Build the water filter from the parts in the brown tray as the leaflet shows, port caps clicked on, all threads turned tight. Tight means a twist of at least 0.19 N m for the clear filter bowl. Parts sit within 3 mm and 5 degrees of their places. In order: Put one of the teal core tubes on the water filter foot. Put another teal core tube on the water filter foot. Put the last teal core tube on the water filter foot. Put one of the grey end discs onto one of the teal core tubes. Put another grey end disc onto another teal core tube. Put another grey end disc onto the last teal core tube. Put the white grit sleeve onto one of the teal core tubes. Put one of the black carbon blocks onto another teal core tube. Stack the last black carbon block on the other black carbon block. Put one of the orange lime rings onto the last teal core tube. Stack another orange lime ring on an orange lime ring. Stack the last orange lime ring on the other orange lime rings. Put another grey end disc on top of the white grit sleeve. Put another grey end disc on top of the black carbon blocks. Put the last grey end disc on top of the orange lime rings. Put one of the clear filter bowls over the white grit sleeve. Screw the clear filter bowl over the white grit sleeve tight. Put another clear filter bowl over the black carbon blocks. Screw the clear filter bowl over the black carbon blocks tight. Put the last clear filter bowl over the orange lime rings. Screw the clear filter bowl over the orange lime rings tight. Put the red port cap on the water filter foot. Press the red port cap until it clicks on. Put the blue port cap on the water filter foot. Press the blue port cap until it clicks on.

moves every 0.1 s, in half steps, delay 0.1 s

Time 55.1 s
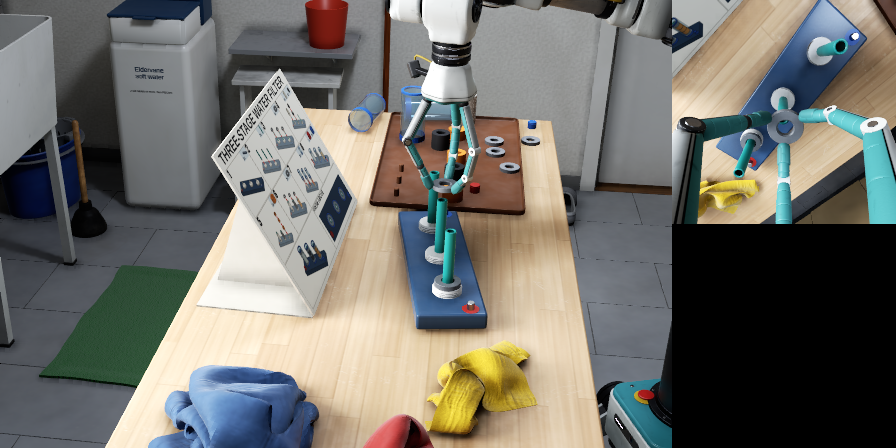C527 R543663606500600500599500513036t500478699i522513699m478513699e573598690

hold
hold
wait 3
R501502498
R498506499
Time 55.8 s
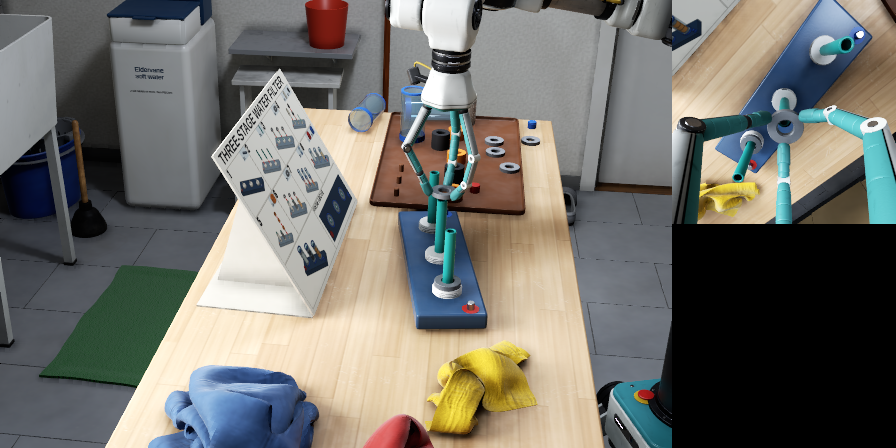C527 R543665606500600500599501514036t500478699i522513699m478513699e573599690

R496510498501500498500
R499512497
R501514498
R503516497
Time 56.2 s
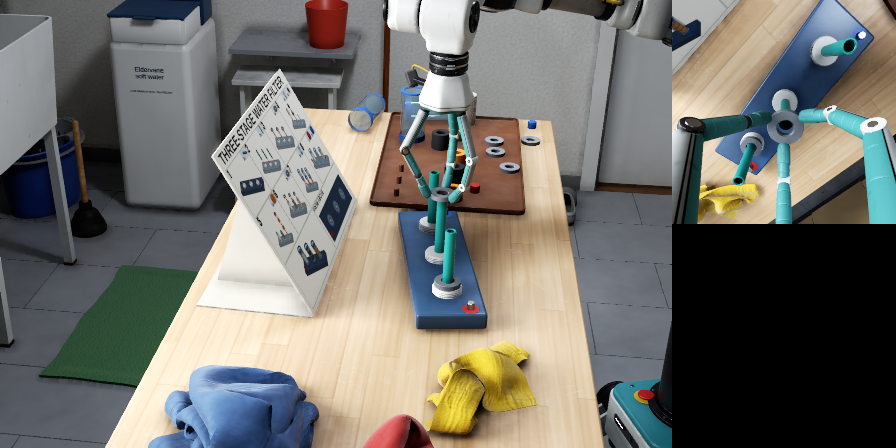C527 R542666606500600500599500514036t500478699i522513699m478513699e572600690

R503520499
R503524499
R503534499
R503544499
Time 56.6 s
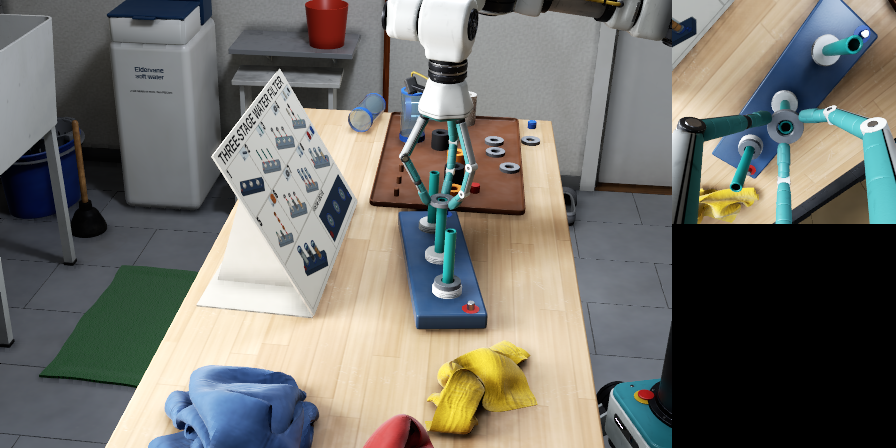C527 R542669606501600500599499514036t500478699i522513699m478513699e572602690

R503560499
R503572499e496532500
R503576499
R503572499
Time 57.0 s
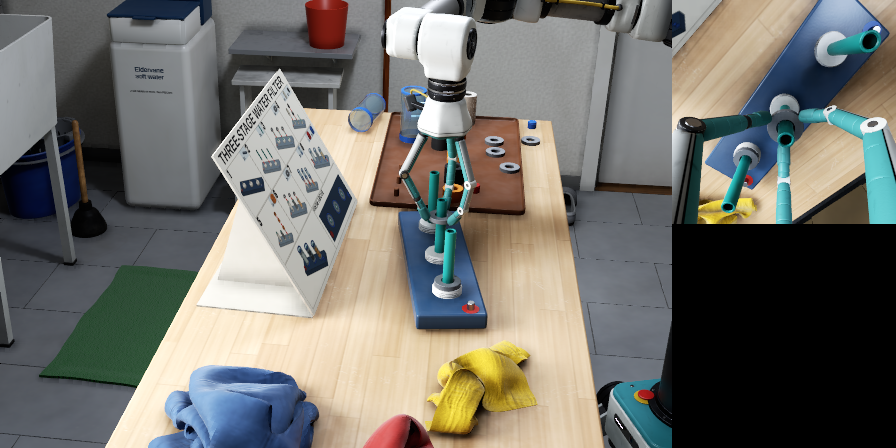C527 R542678606501600500599499514036t500478699i522513699m478513699e571606690

R503564499
R503552499
R503536499
R503524497
